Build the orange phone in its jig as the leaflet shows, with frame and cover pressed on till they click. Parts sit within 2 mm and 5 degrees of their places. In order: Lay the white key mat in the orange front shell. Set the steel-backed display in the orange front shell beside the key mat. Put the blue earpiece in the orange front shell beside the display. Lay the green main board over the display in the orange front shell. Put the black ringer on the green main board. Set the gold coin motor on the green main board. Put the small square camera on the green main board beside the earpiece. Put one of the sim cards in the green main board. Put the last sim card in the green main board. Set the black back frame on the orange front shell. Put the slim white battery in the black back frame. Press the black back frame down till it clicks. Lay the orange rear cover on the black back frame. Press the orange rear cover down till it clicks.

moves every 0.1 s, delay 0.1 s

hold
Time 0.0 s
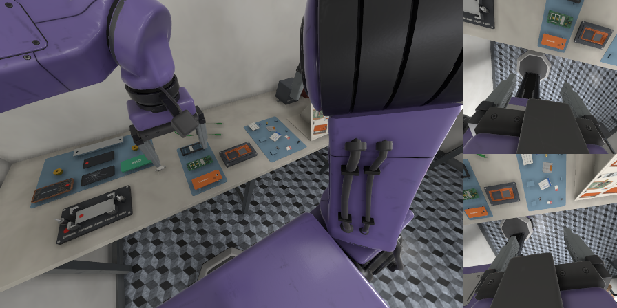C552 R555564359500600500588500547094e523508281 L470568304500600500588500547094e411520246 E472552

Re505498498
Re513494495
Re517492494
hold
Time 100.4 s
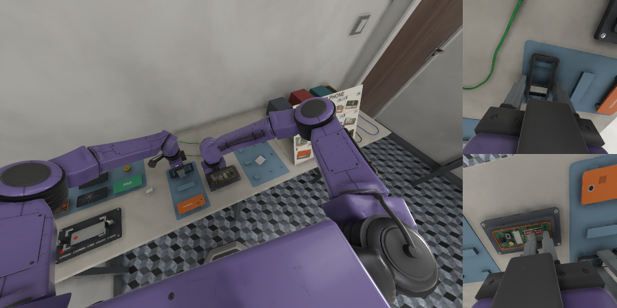C554 R480666335500600500409500459015e553570329 L436668345500600500541500409055e400572281 E483554

hold
R500500500500500500503 L500500500500501500489
hold
hold
hold
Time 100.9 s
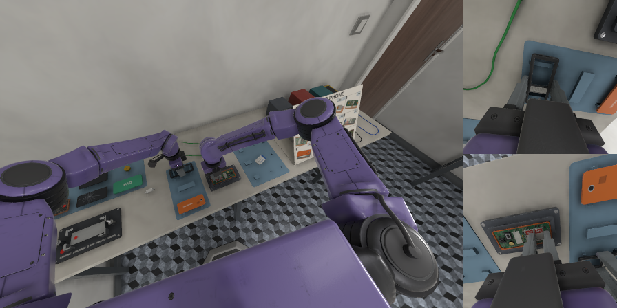C554 R480666335500600500409500459018e553570329 L436668345500600500541500409047e400572281 E483554

R501498500
R501494500
R500490500500500500518
R500488500
R500491500
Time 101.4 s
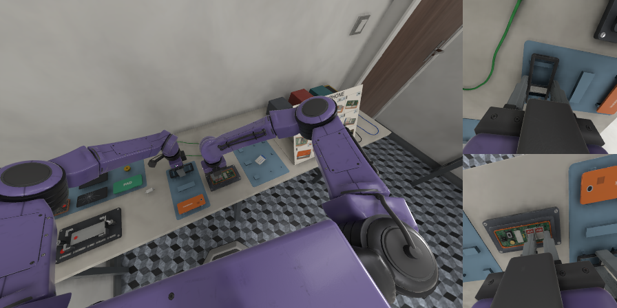C554 R480663335500600500409500459034e554568329 L436668345500600500541500409047e400572281 E483554

R500495500
hold
hold
hold
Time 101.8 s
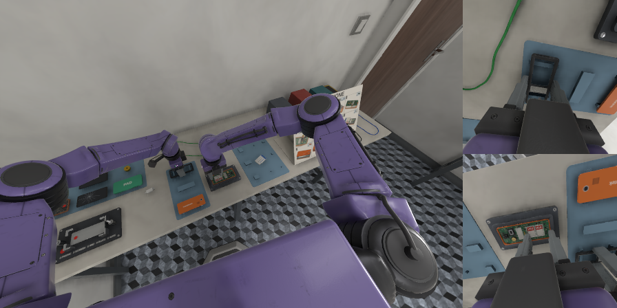C554 R480662335500600500409500459036e554567328 L436668345500600500541500409047e400572281 E483554

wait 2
R516500507501510499503e511499500 L505487499500508500500
R533500515503521498504e522494499 L511477498500519500500
R548500522504530497500e533488497 L521478497500536500500
R554499524504533497500e535486495 L530488495500550500500
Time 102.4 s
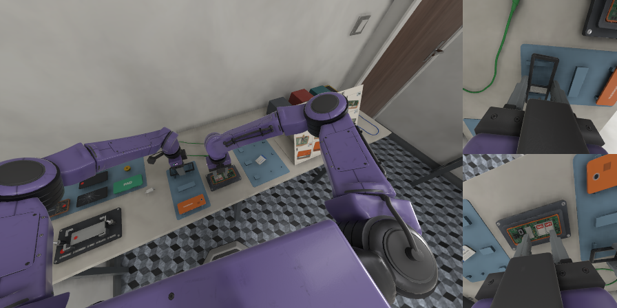C554 R490661340502600503402503480040e561565328 L440662345501600500519500402047e401568281 E483554

R556499526505534497500e533489494 L534496494500558500500
R555500526505535497505e534489492 L535500494500560500500
R554500526506535498500e532491491 L534501494500560500500
R554500526506535498500e531493490 L534500494500560500500
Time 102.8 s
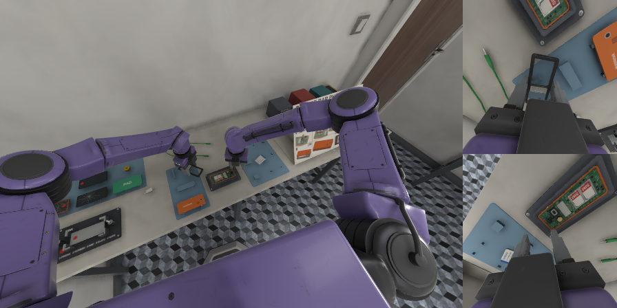C554 R513661351508599508405505532045e574561325 L455661342500600499437500422047e407567284 E483554

R555500526507534498500e530494489 L535499494500561500500
R555500525507534499503e527496489 L535500494500561499500
R550499523507531499500e525497489 L535500495500561499500
R542499520506526499500 L535500495500561499500
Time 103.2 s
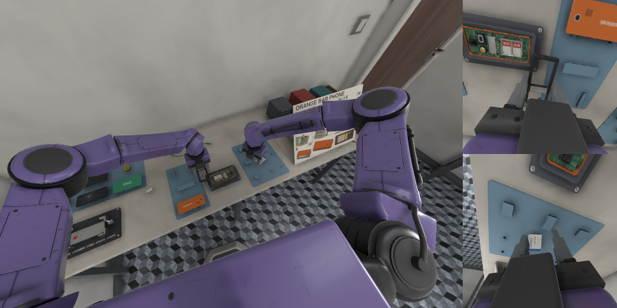C554 R531661359512599511424502565048e585559321 L466661340500600499402500481047e414567288 E483554

R526500512504516499500 L534500494501561500500
L534500494501561500500
L534500494500560500500
L533501494500558499500
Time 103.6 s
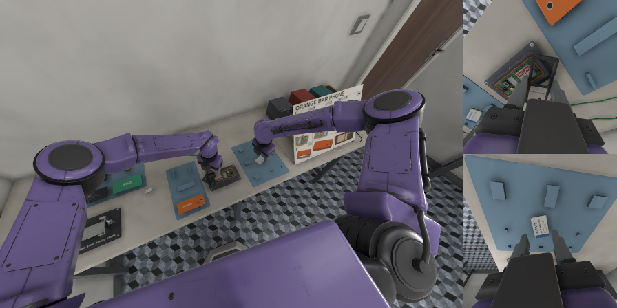C554 R538661362515598513434500575048e588559320 L479661338499600500418500557047e423567290 E483554

R500500500 L528505495500550499500
L522508497500538500500
L512507499500522500500
hold
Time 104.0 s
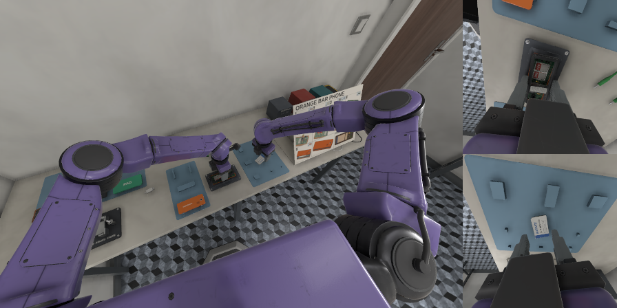C554 R538661362515598513434500575048e588559319 L488663337500600500458500591047e429570291 E483554

hold
hold
hold
R497506499500500500493 L500502499
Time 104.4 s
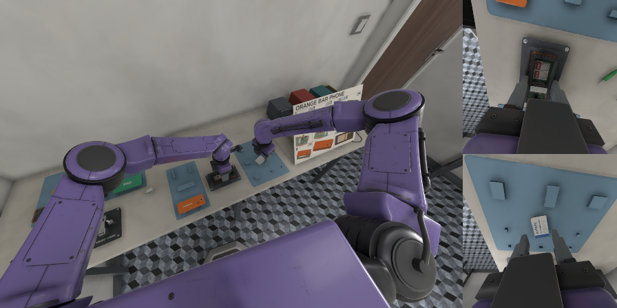C554 R538661362515598513434500575048e588559320 L488663337500600500459500591047e429570291 E483554

R494512498 L500504499
R494516498 L500505499
R497515500 L500504500
R500512500
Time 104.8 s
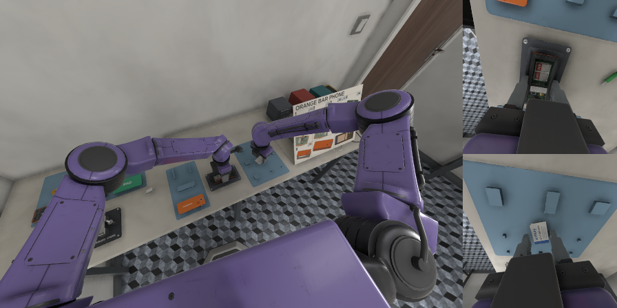C554 R536666362515598513434500575041e585561321 L488665337500600500459500591047e430571291 E483554

R501507501
R501504500
hold
hold
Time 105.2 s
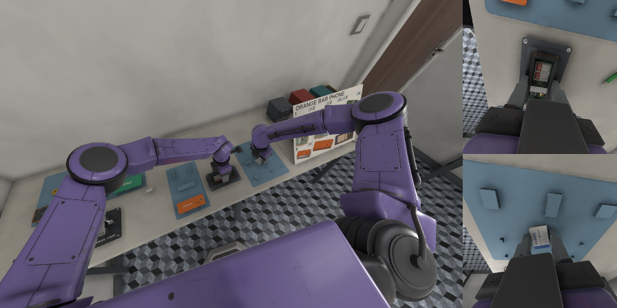C554 R536668362515598513434500575041e584562322 L488665337500600500459500591047e429571291 E483554

hold
R500499500500500500489 L500500500500500500510
L500500500500500500506
hold
hold
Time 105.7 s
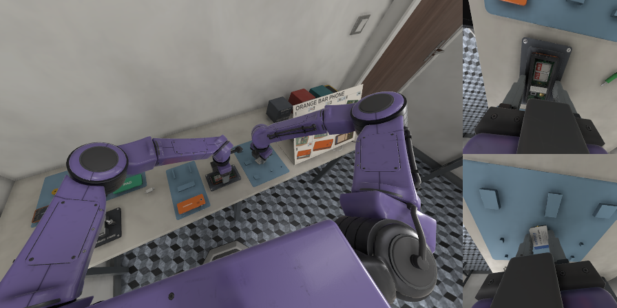C554 R536668362515598513434500575033e584562322 L488665337500600500459500591053e429571291 E483554

hold
L500495499
L500490499
L500490500
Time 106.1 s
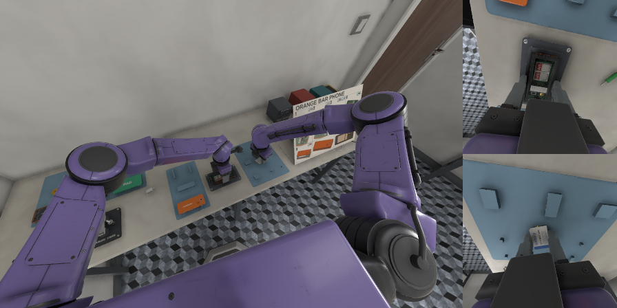C554 R536668362515598513434500575033e584562322 L488664337500600500459500591053e429570291 E483554

hold
hold
hold
L499500500500500500477
hold
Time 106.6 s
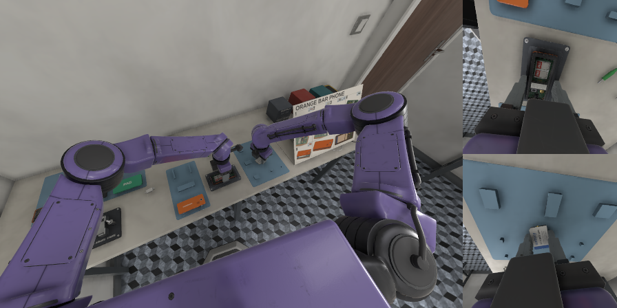C554 R536668362515598513434500575033e584562322 L488662337500600500459500591053e429569291 E483554

L500500499
hold
L500502500
L500505500
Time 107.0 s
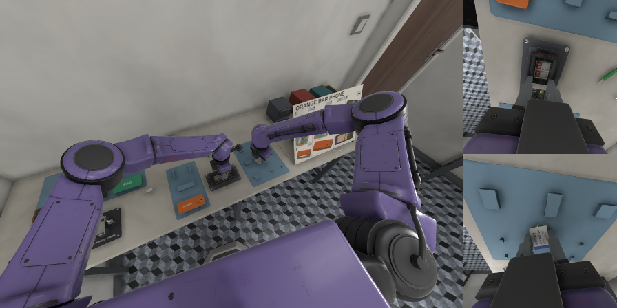C554 R536668362515598513434500575033e584562322 L488662337500600500459500591030e429569291 E483554

L500506500
hold
hold
L500504500
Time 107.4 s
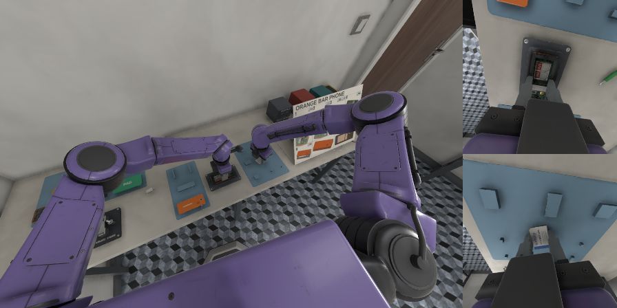C554 R536668362515598513434500575033e584562322 L488664337500600500459500591030e429570291 E483554

L500507500
L500510500
L499513500
L499515500
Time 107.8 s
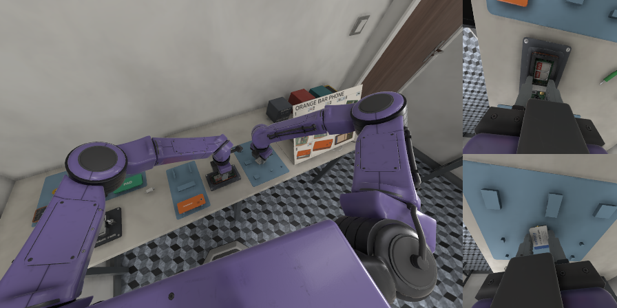C554 R536668363515598513434500575033e584562323 L488664338500600500459500591030e429571292 E483554

L500515500
hold
hold
L500505500
R499500502499501502500 L498496499499500501503
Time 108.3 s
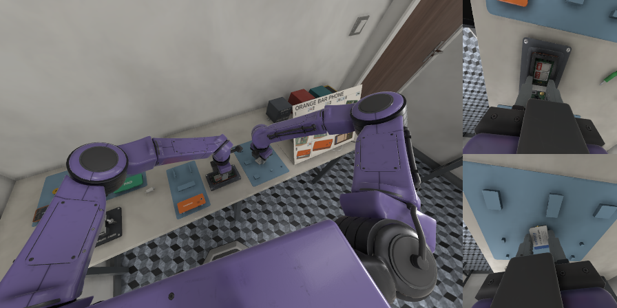C554 R536668363515598513434500575033e584562323 L488664338500600500459500591030e430571293 E483554

R493488497494506508500 L492487494
R486476490489514514500 L483480487500500500504
R477476485491531514500e509495495 L470483476e466476491
R471486483496546509500e495492501 L459490468500500500505
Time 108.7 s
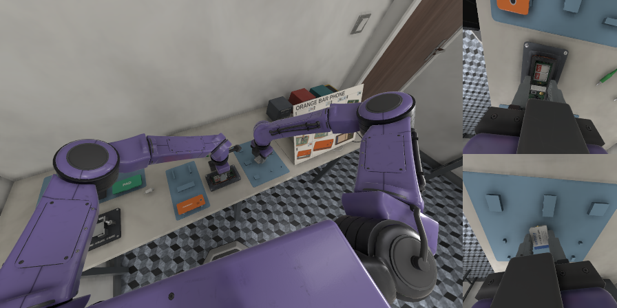C554 R533663360504600503444500583033e588560319 L484659334500600500459500591038e422564289 E483554

R468496483498556503500e480488507 L452495464500500500500
R468499485499559501500e472485509 L450497464500500500505
R469500486499560500500e469483508 L450497464
R469500484500560500500e466483507 L451497464499500500505
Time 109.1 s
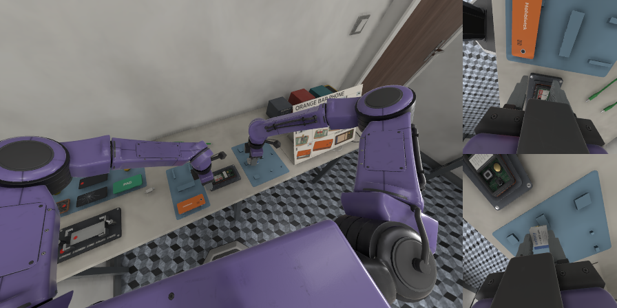C554 R522661354500600500512500599033e580555322 L467658321500600501459499591048e405557281 E483554

R470500484500560500500e464483505 L452496463
R470500484500559500500e462483503 L452497463499500500505
R469499485500559500500e460483501 L451497463
R469500485500560500500e458483499 L451497464499501501504
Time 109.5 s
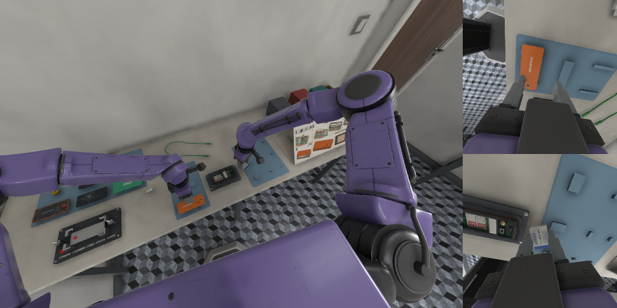C554 R510661348500600500578500562033e565548324 L449656307500600500459500591058e388553268 E483554

R470500485500560500500e457483496 L455497466
R470500484500560500500e455484493 L462498471
R470499485500560500500e454485490 L476499482
R470500485500560500500e454486487 L489499492
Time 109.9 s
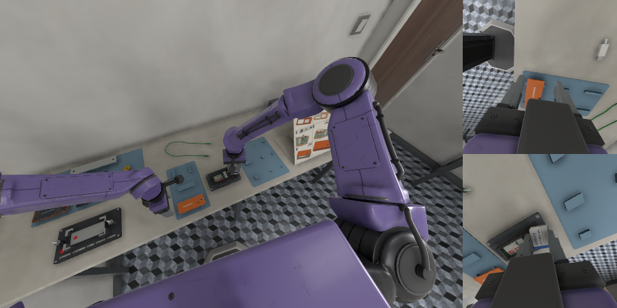C554 R498661342500600500599499489033e548542322 L433655295500600500460500592062e379550254 E483554

R470500485500559500500e454488484
R471501486500558501500e456490482
R474502488501550501500e463494483
R480503490501538500500
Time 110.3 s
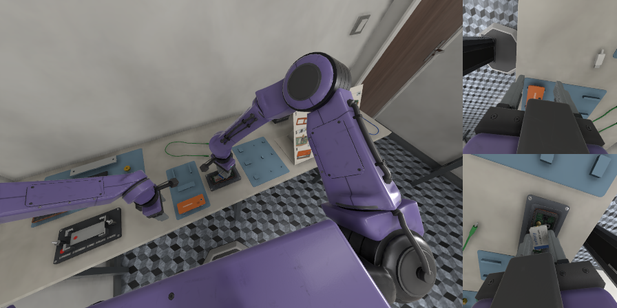C554 R486661336500600500558500418033e531539315 L432655294500600500460500592062e378550253 E483554

R489502494500522500500
R496501498
hold
hold
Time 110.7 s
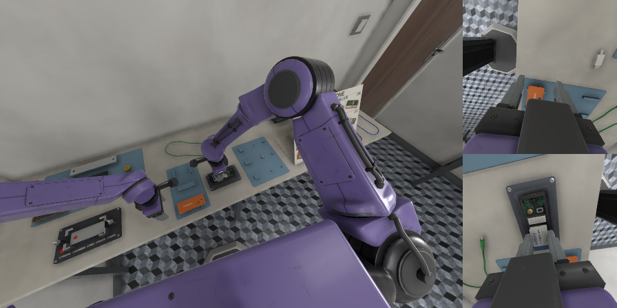C554 R483662335500600500541500409033e527539313 L432655294500600500460500592062e378550254 E483554

R500500500500500500500
hold
R499502499
R498505499
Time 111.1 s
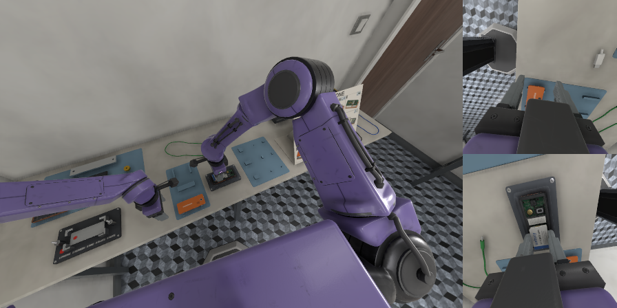C554 R483662335500600500541500409033e527539313 L432655294499600500460500592062e378550253 E483554

R499505499
R499504500
R500502500
hold
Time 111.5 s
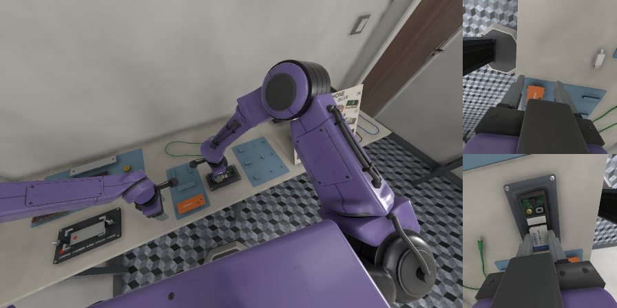C554 R482664335500600500541500409033e526540313 L432655294499600500460500592062e378550253 E483554

hold
R500501499500500500510
R500501500500500500504
R500498500
